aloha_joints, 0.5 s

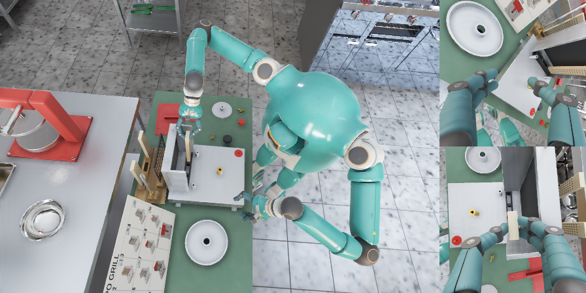R joints 56 94 -34 129 92 -67 96, 427 -267 295, 36 26 -90, 73 -68 10, 9, tips 0 -13 144, 12 14 146, -12 14 146. L joints 47 55 -32 129 -115 71 -20, 429 88 223, 34 -54 -77, -8 -83 55, 50, tips 0 34 146, 12 -33 147, -12 -33 147. Torso joints 468. Base. Camera 690 204 1174, -33 -35 -88, -78 62 5
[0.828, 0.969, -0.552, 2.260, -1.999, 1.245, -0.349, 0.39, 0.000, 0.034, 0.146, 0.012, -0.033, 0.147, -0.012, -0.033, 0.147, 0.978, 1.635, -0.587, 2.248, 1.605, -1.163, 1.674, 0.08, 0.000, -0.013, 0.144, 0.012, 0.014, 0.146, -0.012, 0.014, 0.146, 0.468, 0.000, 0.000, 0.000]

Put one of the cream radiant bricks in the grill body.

[0.830, 0.968, -0.552, 2.258, -1.998, 1.246, -0.350, 0.40, 0.000, 0.034, 0.146, 0.012, -0.033, 0.147, -0.012, -0.033, 0.147, 0.960, 1.629, -0.598, 2.257, 1.573, -1.146, 1.693, 0.00, 0.000, 0.014, 0.129, 0.012, -0.010, 0.134, -0.012, -0.010, 0.134, 0.467, 0.000, 0.000, 0.000]
